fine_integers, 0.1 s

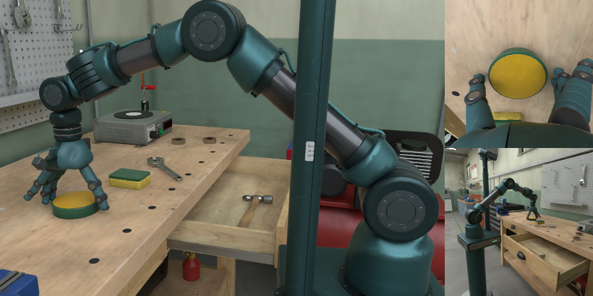R 114 676 184, 0 0 -100, 17 98 0, 126, tips 0 -75 145, 35 100 131, 12 73 147, -12 72 146, -35 101 131. Camera -709 246 562, 95 10 -28, 11 -99 1
11378,67620,18432,2757,31279,-59,12610,0,-7521,14478,3454,10034,13123,1151,7259,14674,-1152,7248,14623,-3454,10081,13082

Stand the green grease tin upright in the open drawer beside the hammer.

11380,67620,18009,2755,31277,-49,12610,0,-7427,14481,3455,10306,12901,1151,7249,14681,-1151,7182,14613,-3455,10348,12814
